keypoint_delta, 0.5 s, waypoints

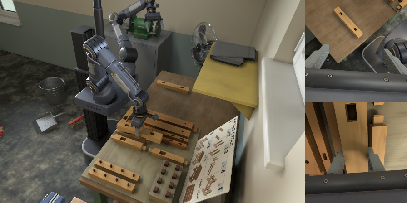R -26 842 792, -1 100 0, -38 0 -93, 44. L 50 551 1557, 24 79 -57, -92 0 -39, 110. Base. Camera 928, 3 62 78, 100 -5 0

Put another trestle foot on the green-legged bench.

R580499679496500492504500511 L500500501 B500500500
